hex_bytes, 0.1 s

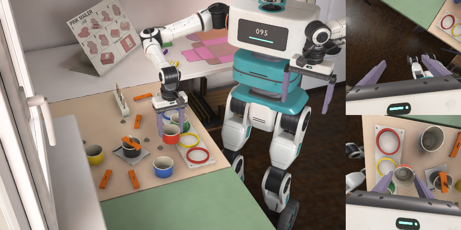R -35 998 1302, -1 100 1, -94 0 -33, 74. L 426 781 1157, 0 100 0, -84 0 55, 128. Base. Camera 1079, -2 58 82, 100 3 0

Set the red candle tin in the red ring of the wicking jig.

8F874D80580080080077D800800800800800800000800800800
